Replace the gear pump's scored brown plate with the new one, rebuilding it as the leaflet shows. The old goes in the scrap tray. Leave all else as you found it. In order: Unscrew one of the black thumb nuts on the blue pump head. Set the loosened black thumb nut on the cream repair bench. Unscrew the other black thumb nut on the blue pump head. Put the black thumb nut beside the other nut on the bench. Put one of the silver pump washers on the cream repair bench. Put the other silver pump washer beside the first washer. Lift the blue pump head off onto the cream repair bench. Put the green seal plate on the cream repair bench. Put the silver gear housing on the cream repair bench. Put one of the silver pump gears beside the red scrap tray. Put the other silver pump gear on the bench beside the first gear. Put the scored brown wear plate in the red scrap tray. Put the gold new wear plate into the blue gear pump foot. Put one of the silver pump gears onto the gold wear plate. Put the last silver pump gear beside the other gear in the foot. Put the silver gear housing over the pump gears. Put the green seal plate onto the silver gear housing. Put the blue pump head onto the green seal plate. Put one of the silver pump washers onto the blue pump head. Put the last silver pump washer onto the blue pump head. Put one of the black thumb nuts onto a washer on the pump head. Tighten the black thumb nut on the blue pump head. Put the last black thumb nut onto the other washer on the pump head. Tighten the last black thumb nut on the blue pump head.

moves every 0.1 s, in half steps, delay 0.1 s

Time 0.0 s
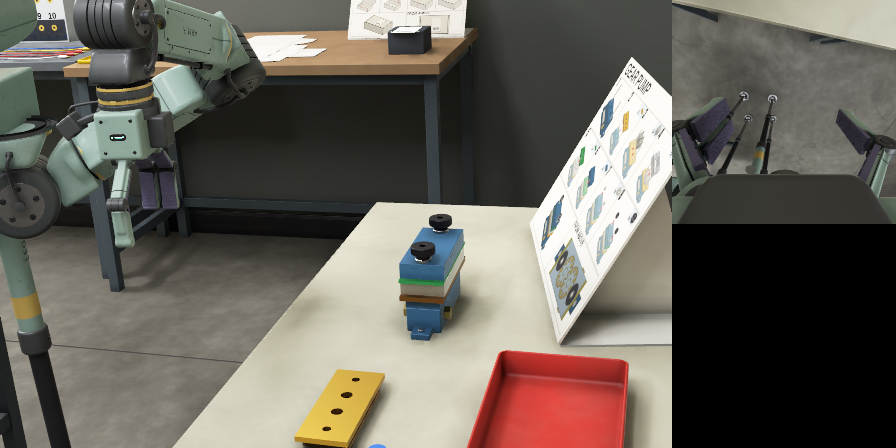C520 R437594520500600500486500401120e456563603

hold
B504499498
B514496493
B527491486
B540486480
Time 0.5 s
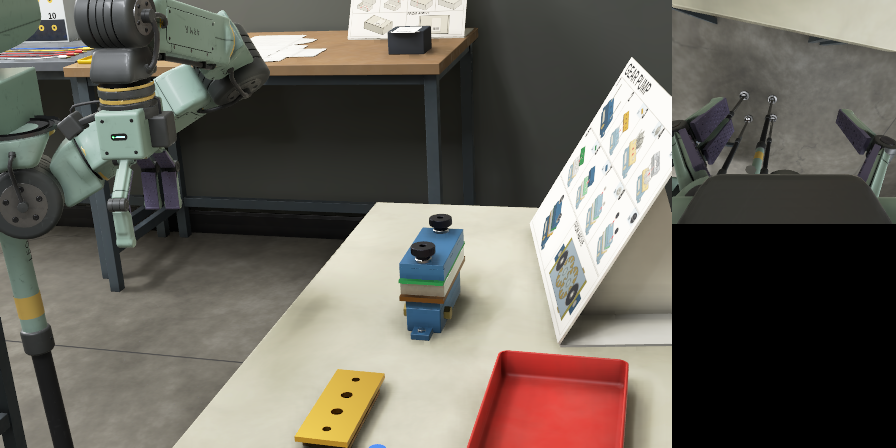C520 R439594518500600500485500401120e458563602

B550483475
B557481472
B559480470
B558479470
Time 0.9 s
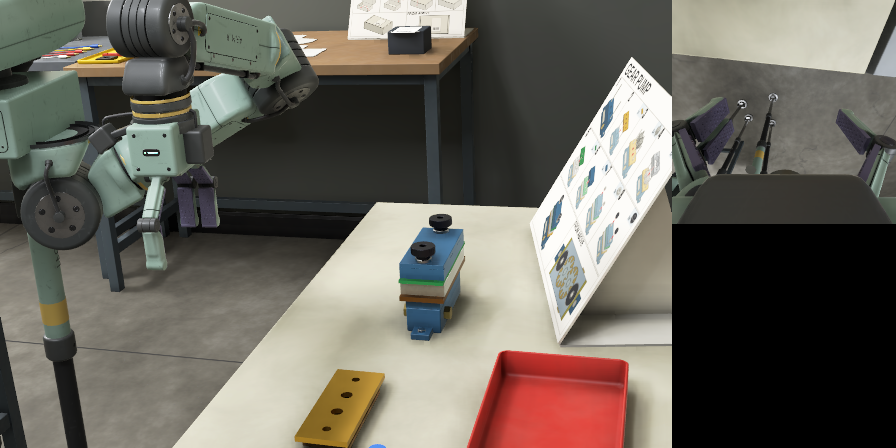C520 R453594498500600500478500403120e476563583

B552481473
B546484477
B534489483
B522493489
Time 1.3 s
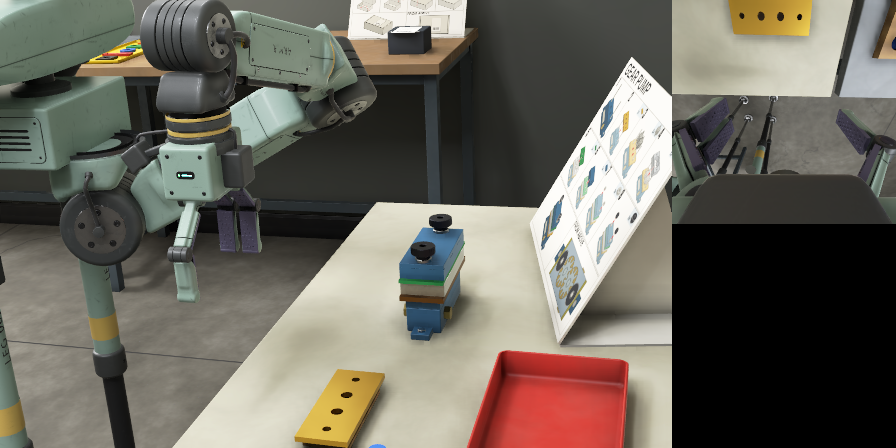C520 R466595476500600500470500405120e498563555

hold
hold
hold
hold
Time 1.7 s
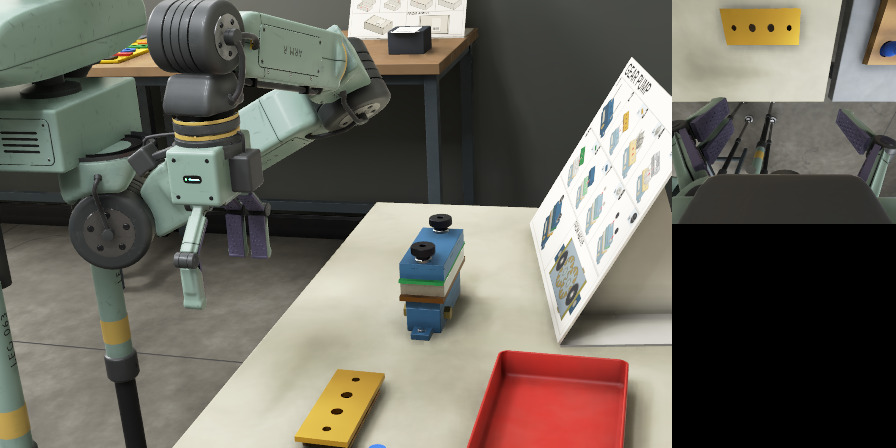C520 R466594474500600500469500405120e499563553

hold
hold
R502500504500500500460
R512500517500500500460
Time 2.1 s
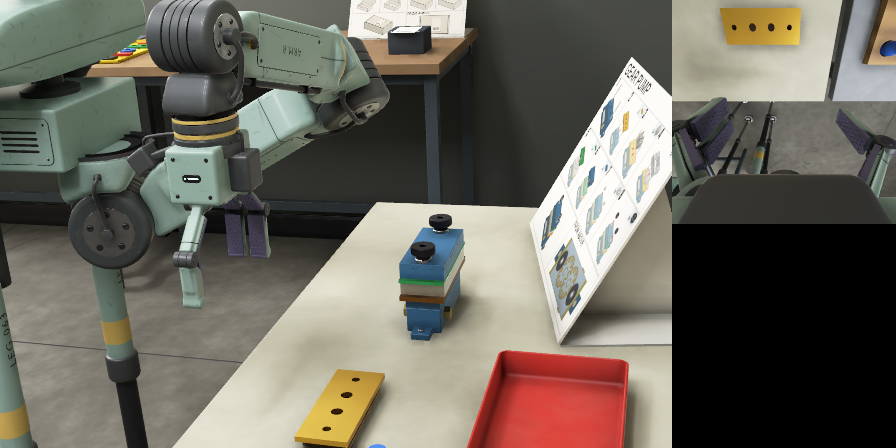C520 R466594474500600500469500405120e499563553

R528500536500500500460
R545500556500500500460
R558500573500500500460
R567500585500500500460e505528591
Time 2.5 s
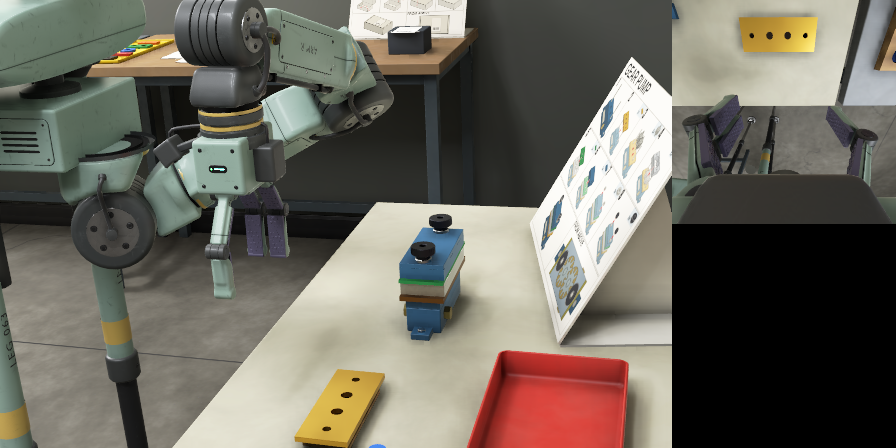C520 R473594483500600500469500405097e501565560

R570500587500500500460e487508605
R570500587500500500460e476500602
R569500589503500500468e466492602
R570498587e465496591
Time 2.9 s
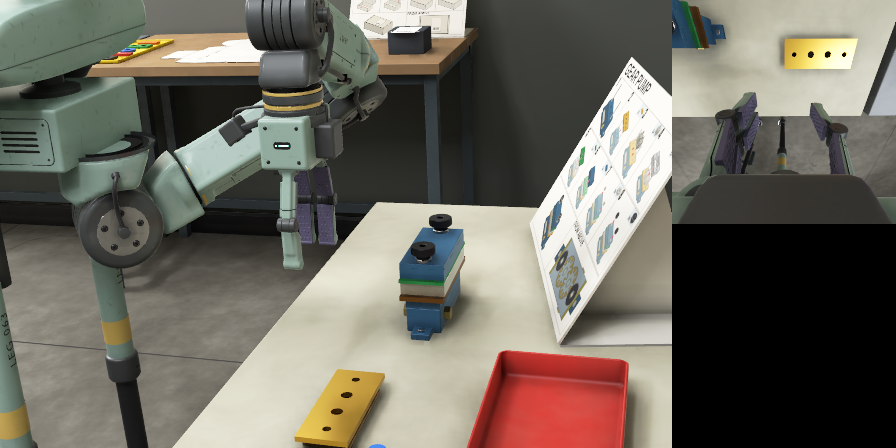C520 R490595503500600499469499405056e497569587

R568498586e458492586
R570500587e459500579
R570500587501502498500e452492574
R568500586e459500562
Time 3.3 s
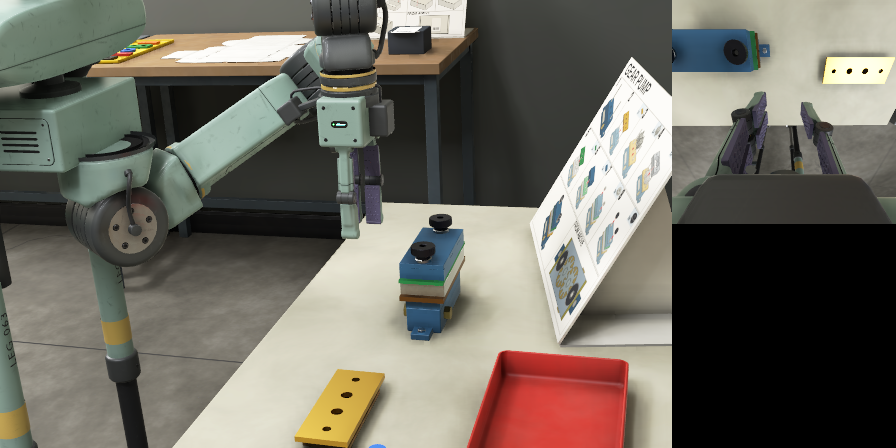C520 R502594519500600500469500405042e491568600

R570498587e458496556
R570500587e460496547
R568500586e469502539
R565500583e477510530
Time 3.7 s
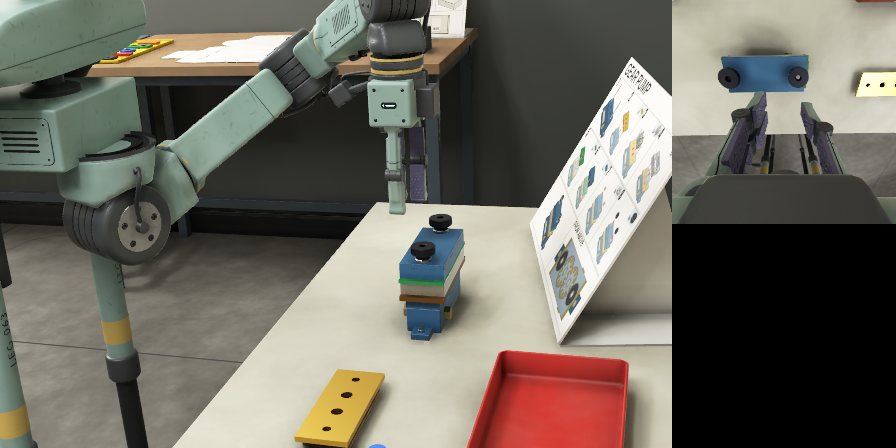C520 R517594538500600500468500405042e482568612

R561502575e472494524
R545512556e476490519
R529520534e486500515
R513518512
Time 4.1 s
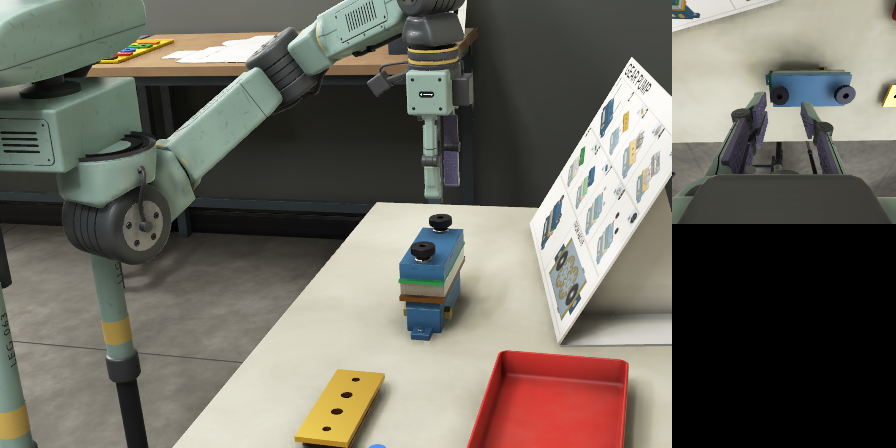C520 R528596552500600500468500405042e477568618

hold
hold
hold
hold
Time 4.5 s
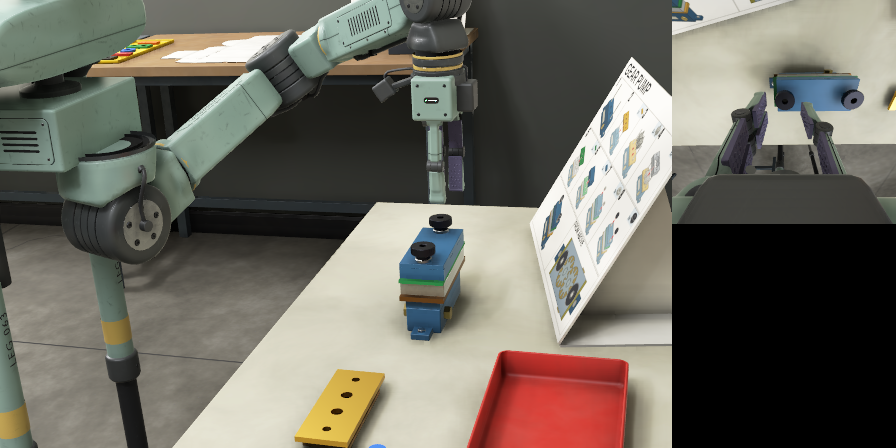C520 R529597553500600500468500405042e477569619

R497506500500512500500
R496512499500526500500
R496516499500532500500
R498518499500530500500
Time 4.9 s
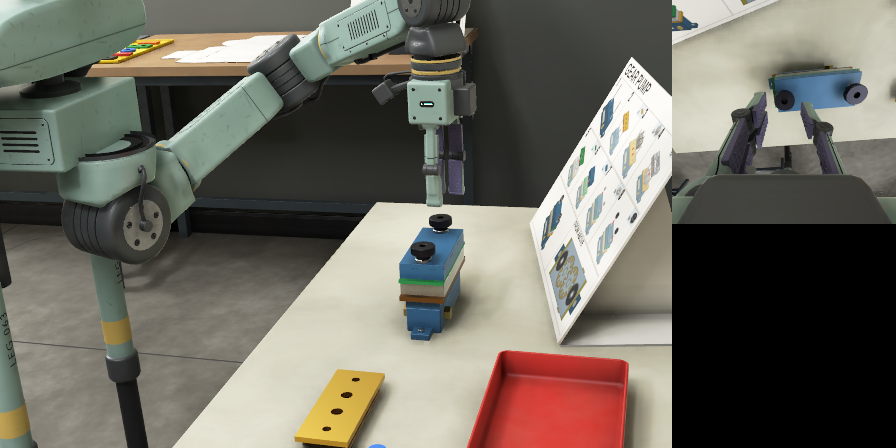C520 R529599552500600500454500411042e478571619

R497524500500518500500
R497530500
R500532500
R500528500
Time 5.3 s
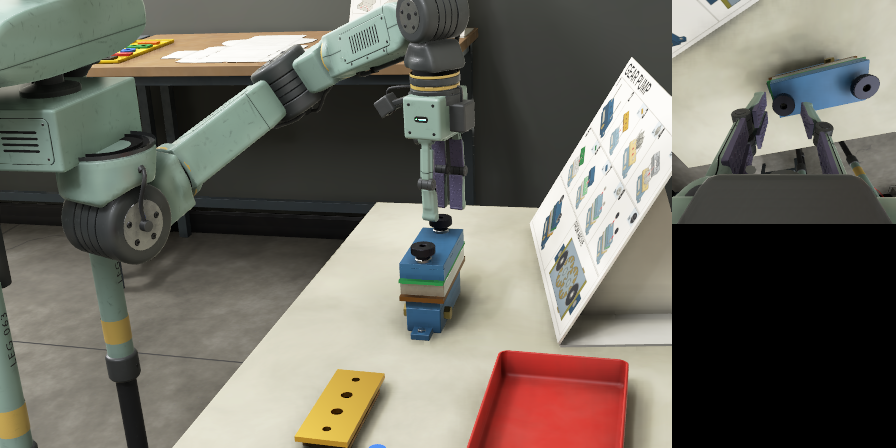C520 R528605552500600500447500415042e478575621

R500518500
hold
hold
R500498500500500500478
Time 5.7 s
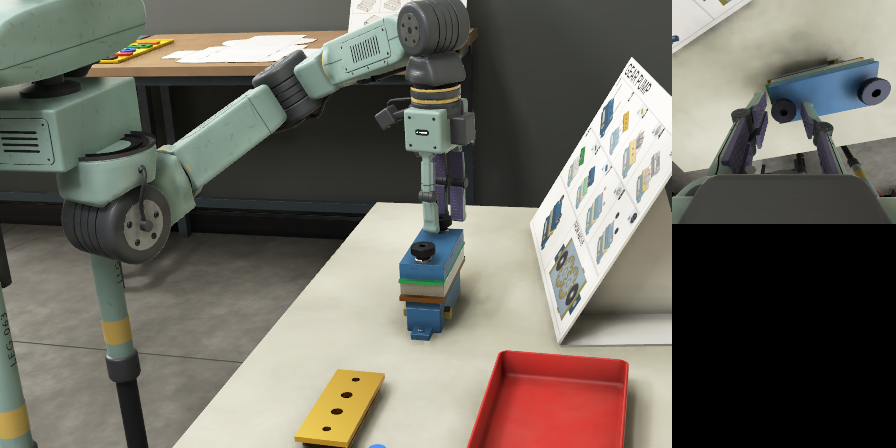C520 R528608552500600500448500415042e478577621

hold
hold
hold
hold
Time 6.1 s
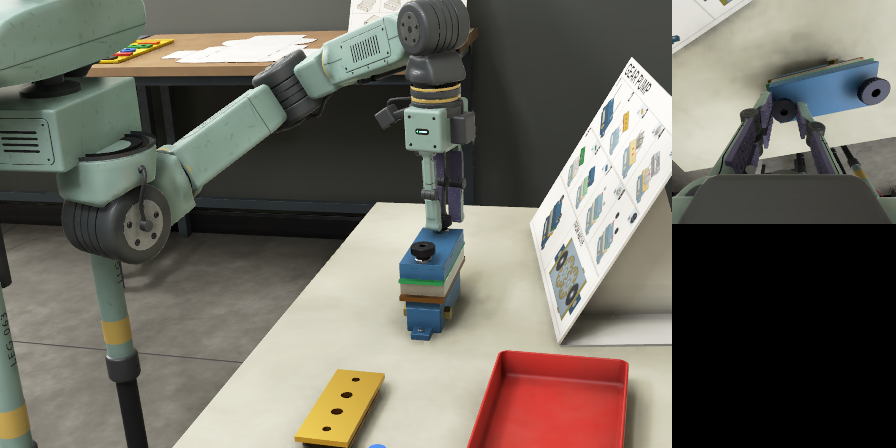C520 R528607552500600500448500415028e478577621

hold
hold
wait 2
R500500500500500500490
hold
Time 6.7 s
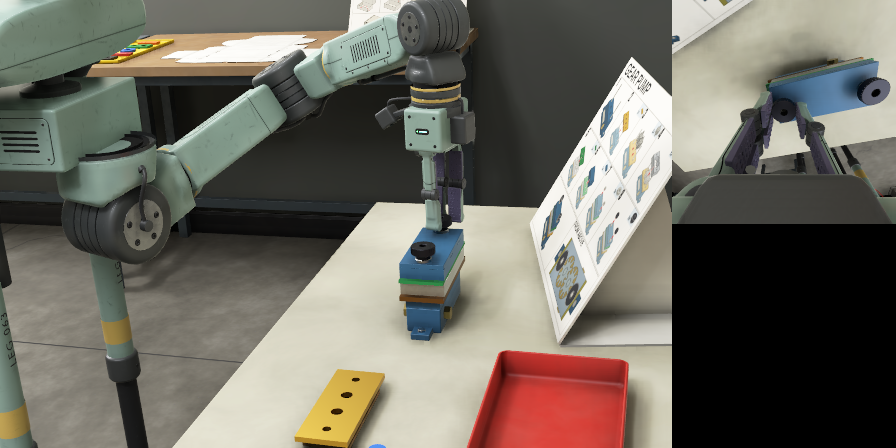C520 R528607552500600500448500415028e478577621

hold
hold
hold
R500500500500454500500
R500500500500408500500e480464500
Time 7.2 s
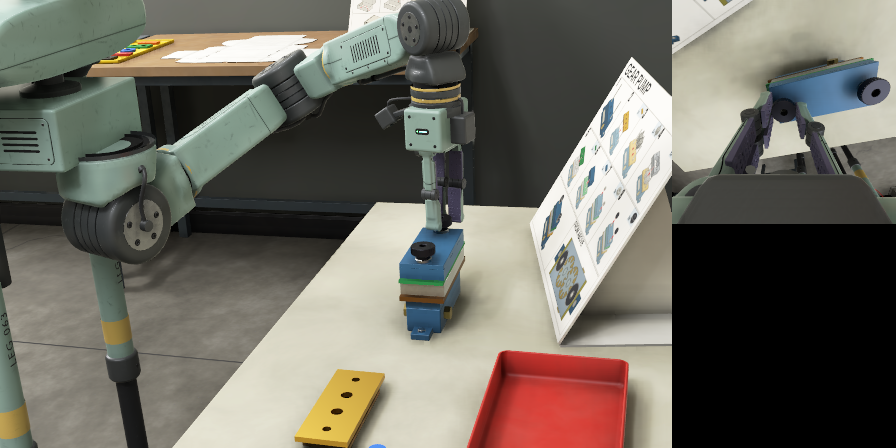C520 R528607552500600500448500415028e478577621

R500500500499386502500
R500500500499386502500
R500500500500384500500
R500500500500386500500e487476498
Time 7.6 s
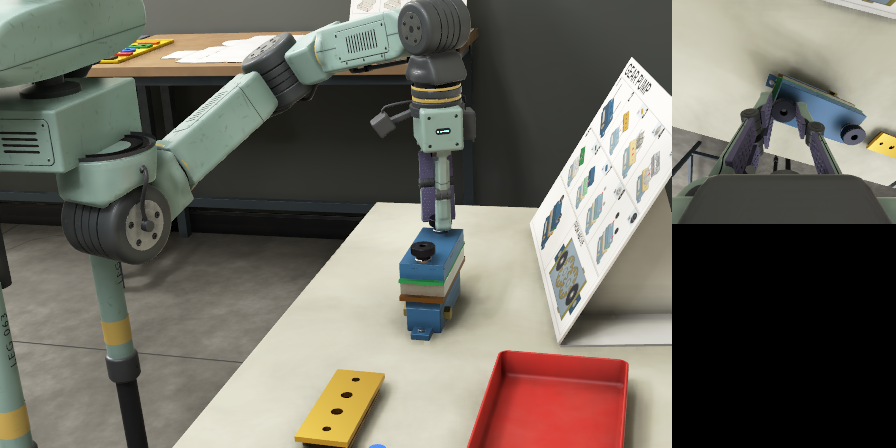C520 R528607552500600500528500404028e473567621

R500500500500386500500e493488500
R500500500500384500500e499500502
R500500500500386500500e496494499
R500500500500384500500e497496500
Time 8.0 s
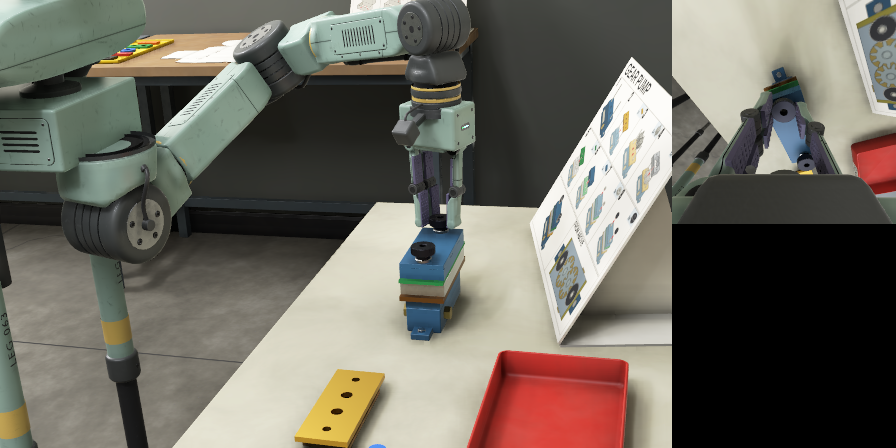C520 R528607553500600500589500455028e472565621

R500500500500386500500e500500500
R500500500500386500500e500500500
R501500498500386500500e502506501
R501500498500386500500e500500500
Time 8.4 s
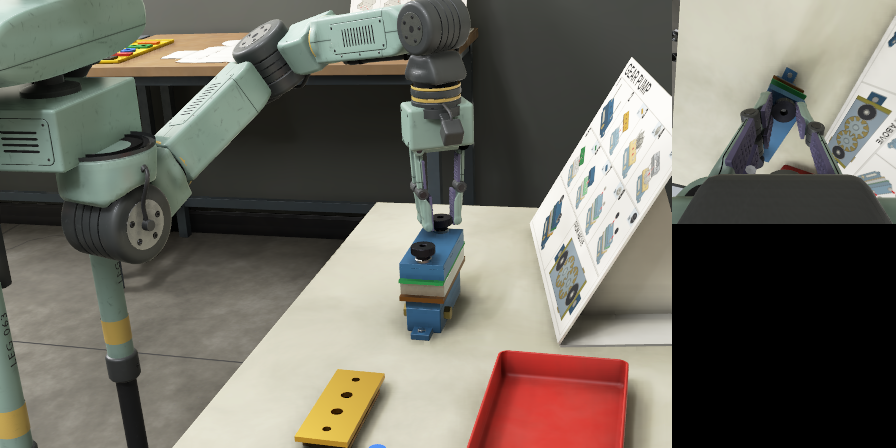C520 R528607553500600500593500536028e472565621

R501500498498386499500e502502501
R501500498498386499500e500504503
R501500498500384500500e500500500
R501500498500386500500e498498499
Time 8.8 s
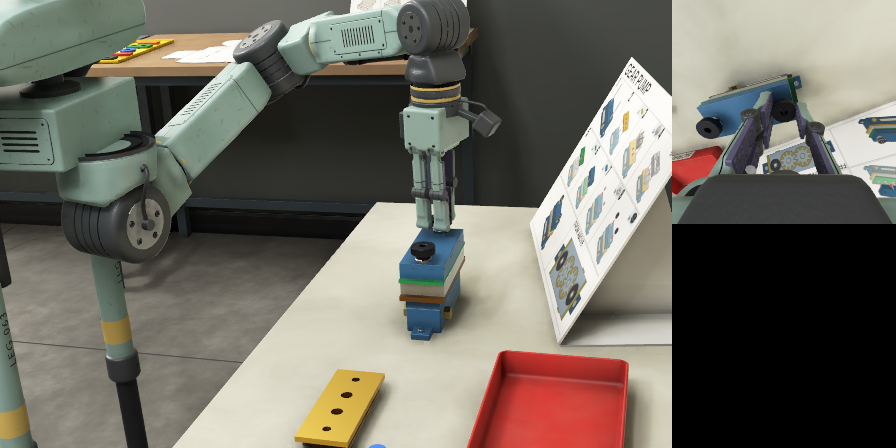C520 R528607553500600500537500593028e472565621

R501500498498384499500e496494499
R501500498498388499500e502504501
R501500498498384499500e499500502
R501500498498384499500e502502501
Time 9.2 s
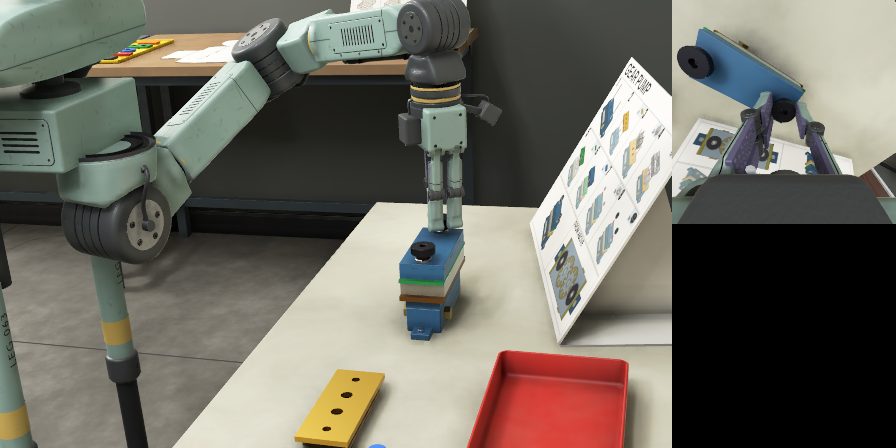C520 R528607552500600500467500594028e472565620

R501500498498386499500e502504501
R500500500498388499500e497498500
R500500500498388499500e497498500
R500500500500394500500e497496500
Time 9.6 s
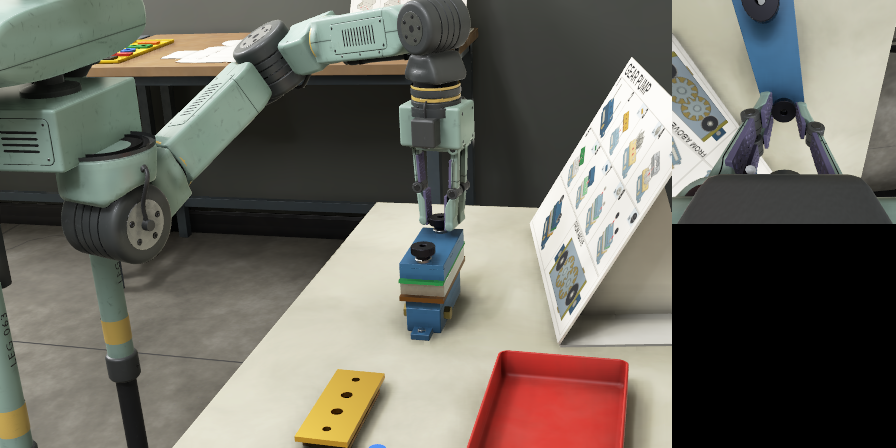C520 R528607552500600500405500530028e472564620

R500500500500430500500
R500500500500474500500
hold
hold
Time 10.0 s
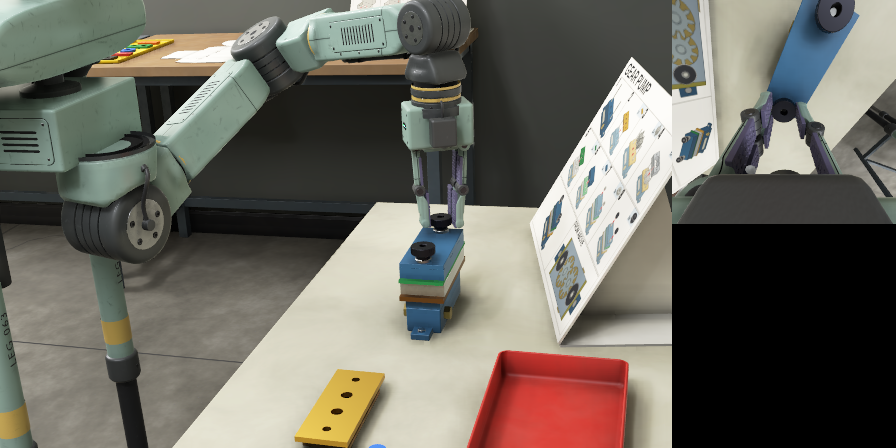C520 R528607552500600500401500489028e471564620

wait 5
R499500502500500500510
R500500500500500500508
hold
hold
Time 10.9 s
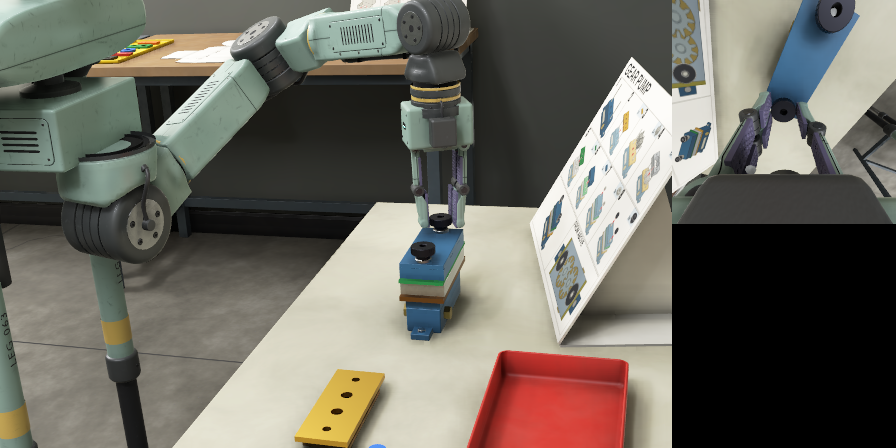C520 R528607552500600500401500489034e471563620

R500500500500524500500
R500500500500568500500
R500502500500602500500
R500500500500614500500e525550506
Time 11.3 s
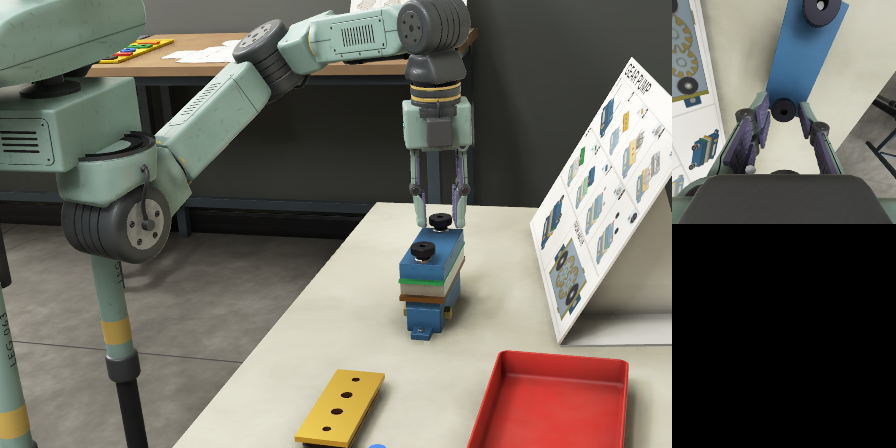C520 R528607552500600500400500510036e473566621

R500500500500614500500
R500500500500614500500e509518502
R500500500501614498500e497496500
R500500500501614498500e496492499
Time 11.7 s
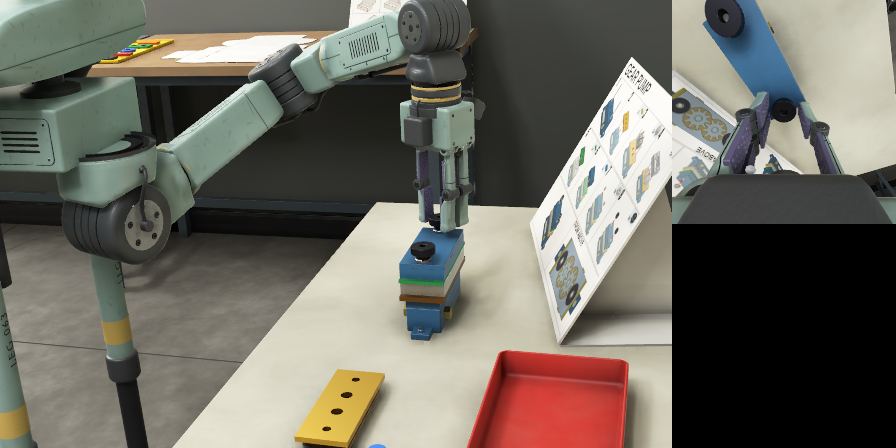C520 R528607553500600500449500586036e476573621

R500500500500614500500e500500500
R500500500500614500500e500500500
R500500500500616500500e502504501
R500500500500616500500e500500500
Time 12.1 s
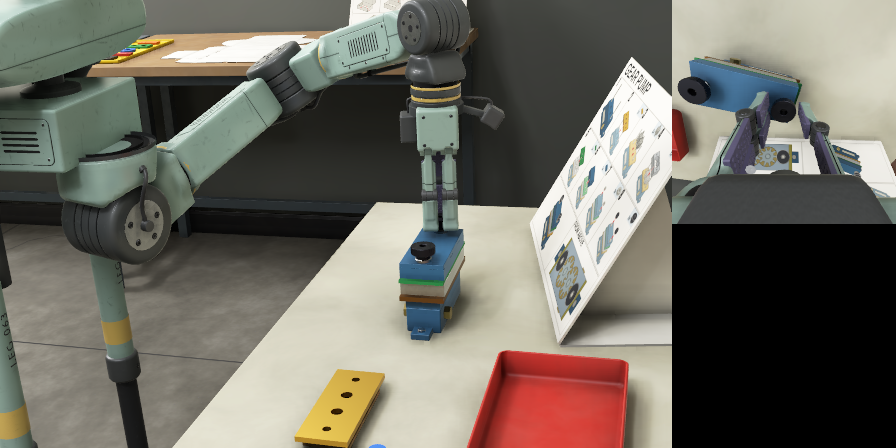C520 R528607553500600500528500596036e477573621

R501500498500614500500e500500500
R500500500500614500500e500502500
R500500500500612500500e497494500
R500500500500614500500e500500500
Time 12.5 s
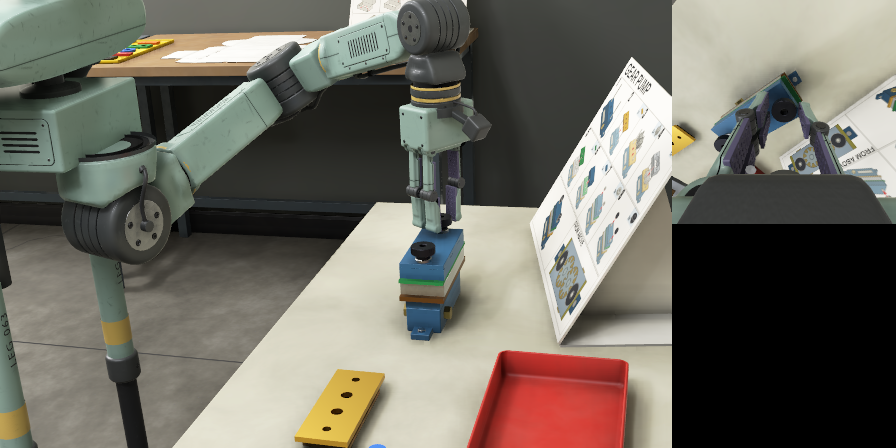C520 R528607553500600500589500545036e476573621

R500500500500616500500e497496500
R500500500500614500500e502506501
R500500500500614500500e499498502
R500500500500614500500e503504500
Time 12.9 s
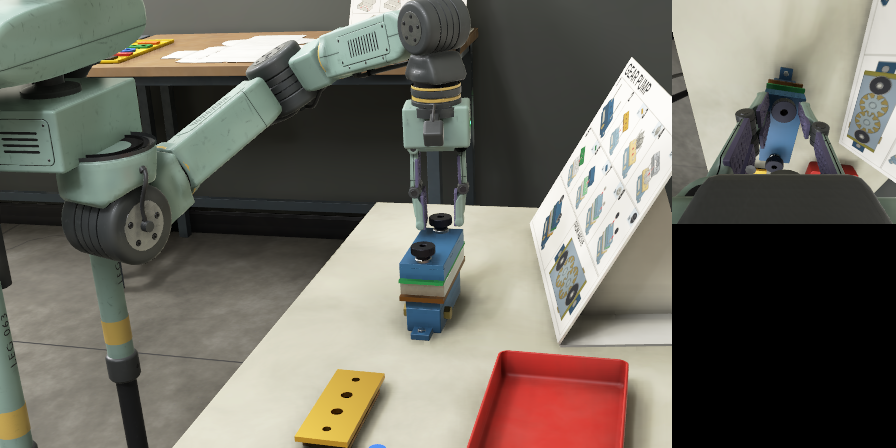C520 R528607553500600500597500474036e476573621

R500500500500616500500e497498500
R500500500500614500500e503506500
R500500500500614500500e499498502
R500500500500614500500e500500500
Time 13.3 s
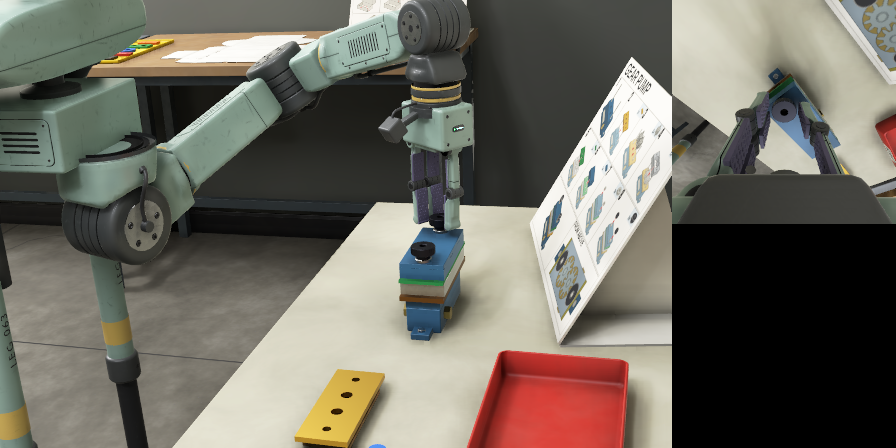C520 R528607553500600500546500411036e477574621

R500500500501616498500e496492499
R500500500500616500500e504510501
R500500500500588500500
R500502500500544500500
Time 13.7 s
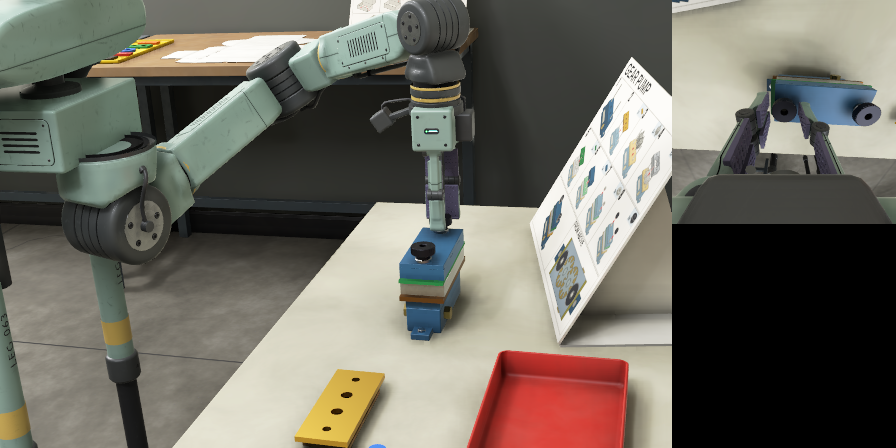C520 R528607553500600500457500410036e478575621

hold
hold
R500500500500500500487
hold
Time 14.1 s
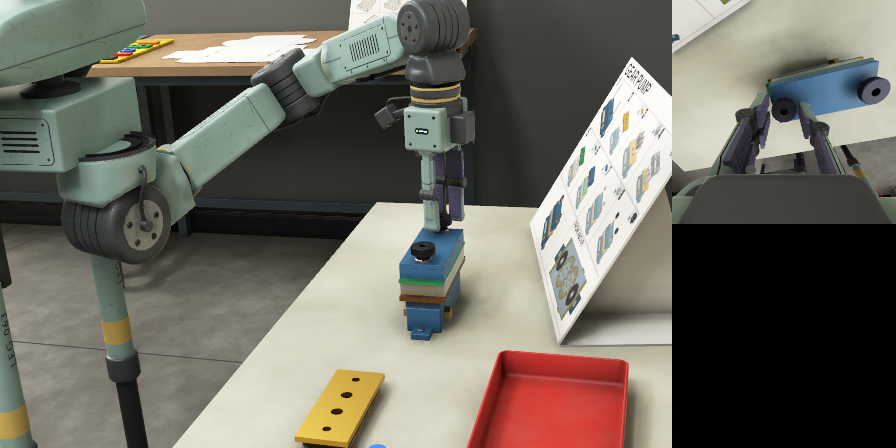C520 R528607553500600500448500415036e478576621

hold
hold
hold
R500498500500500500491
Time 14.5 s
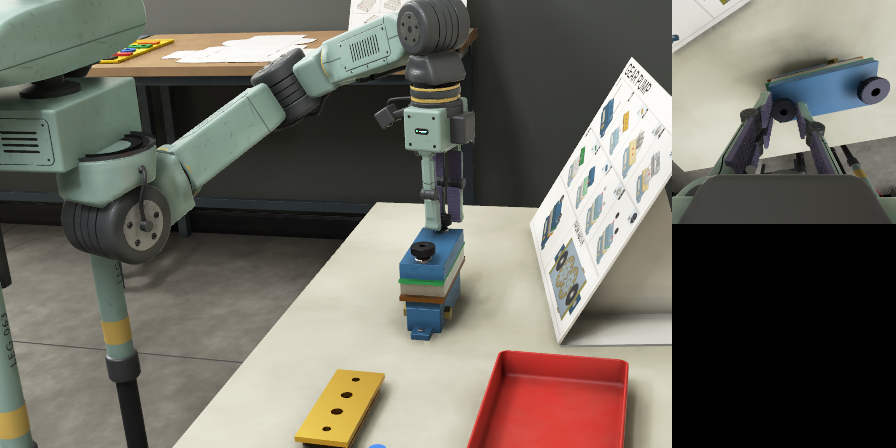C520 R528607552500600500448500415028e478576621

R500498500500476500500
R500498500500432500500
R500498500500398500500e476456499
R500498500500386500500
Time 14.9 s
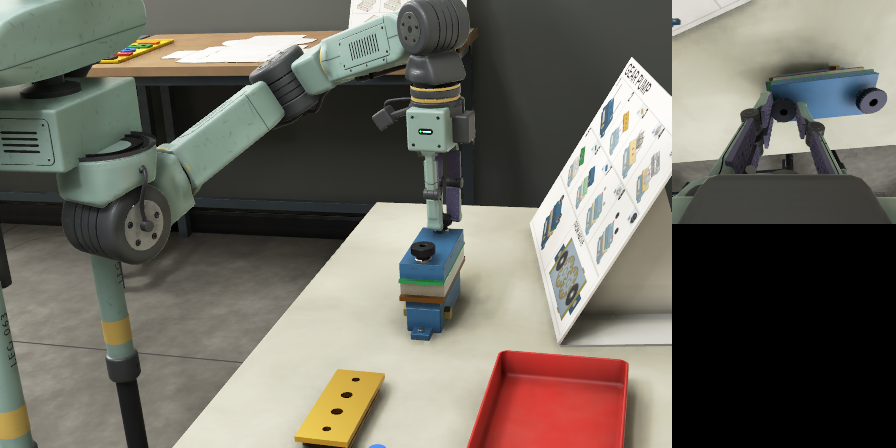C520 R528607552500600500467500406028e477574621

R502498501500384500500
R502498501500386500500e487476498
R500498500500384500500e491486498
R500498500500386500500e499500502
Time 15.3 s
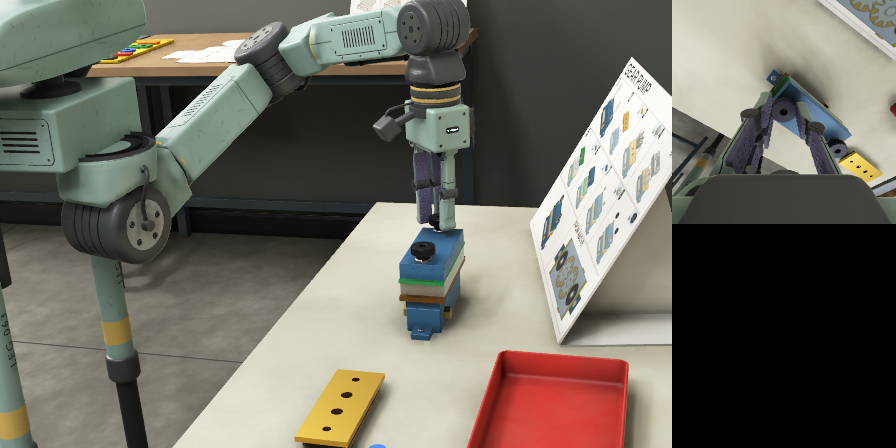C520 R528607552500600500547500412028e472566621

R499498502500388500500
R499498502500386500500e497498500
R499498502500386500500e502504501
R499498502500386500500e500504503
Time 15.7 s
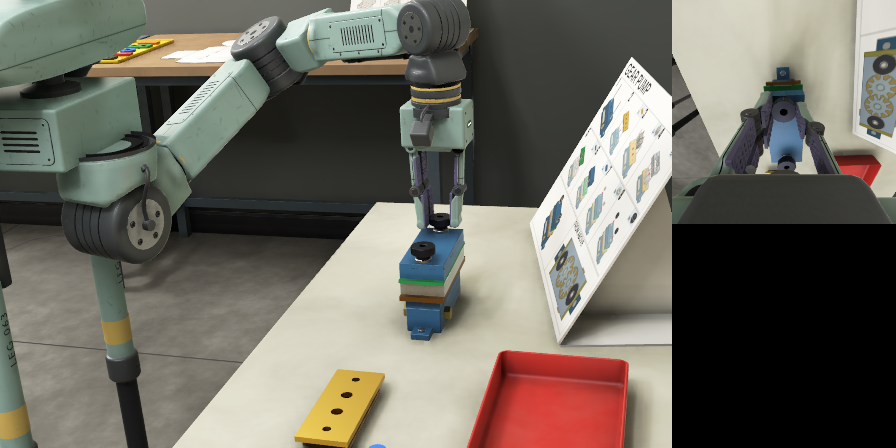C520 R528607552500600500599500485028e472565620

R499498502500386500500e500504503
R499498502500384500500e496498502
R499498502500386500500e502504501
R499498502500388500500e500504503
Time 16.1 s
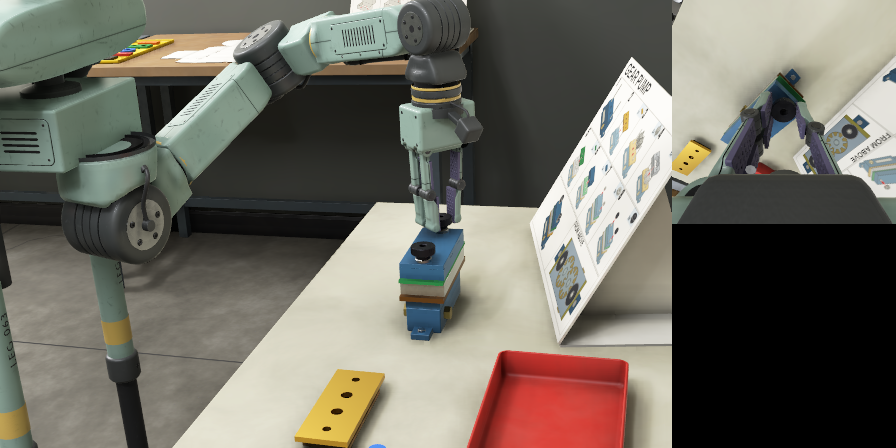C520 R528607552500600500578500562028e472565621

R499498502500384500500e499500502
R498498499500386500500e502504501
R498498499500384500500e497496500
R498498499498388499500e497498500
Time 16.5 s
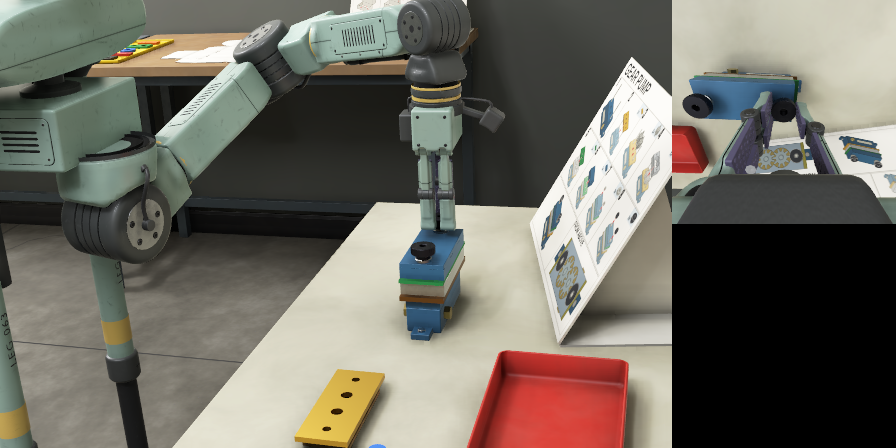C520 R528607553500600500516500599028e472565621

R500498500498386499500e494494501
R500498500499386502500e500502500
R500498500499386502500e502504501
R500498500498386499500e500500500
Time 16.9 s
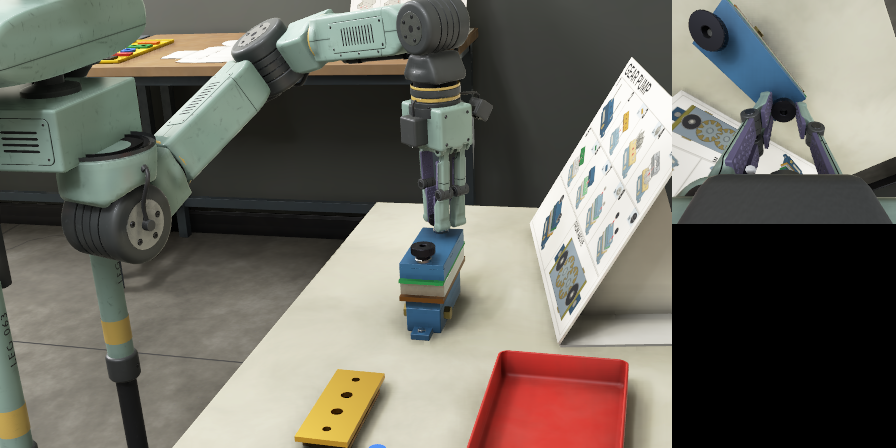C520 R528607553500600500439500579028e472564621

R500498500500388500500e502504501
R500498500500384500500e497496500
R500498500500410500500
R500498500500454500500
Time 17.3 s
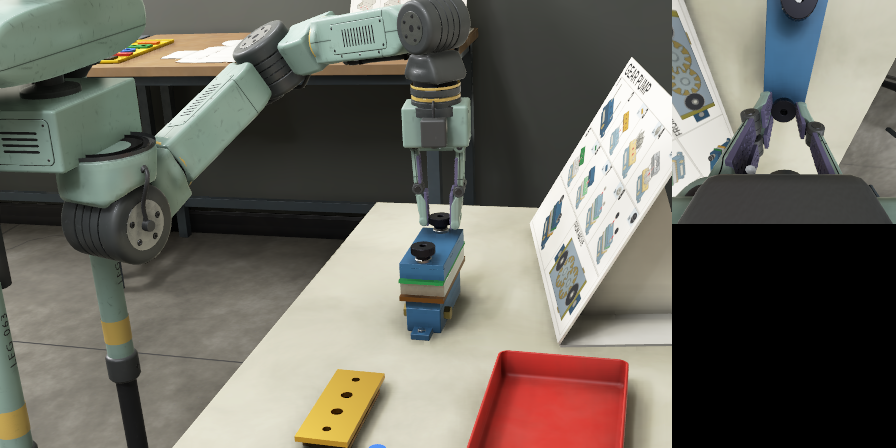C520 R528607553500600500400500500028e471563620

hold
hold
R500498500500500500510
R500498500500500500508
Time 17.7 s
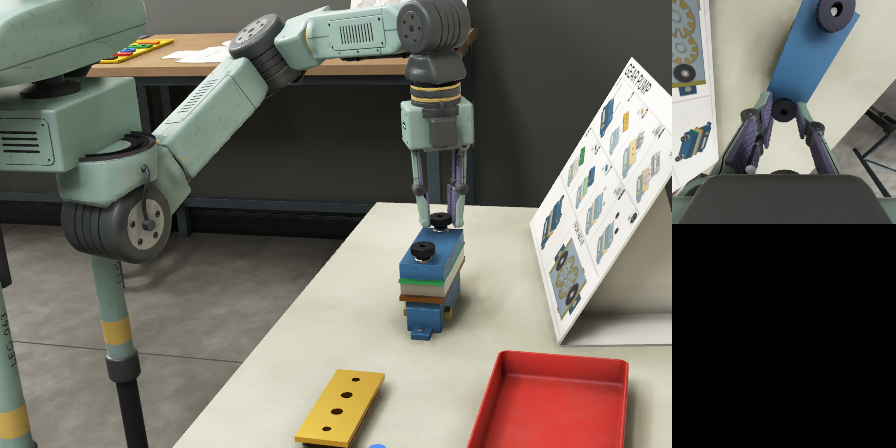C520 R528607553500600500401500488028e471563620

hold
hold
R500502500500508500500
R500502500500546500500
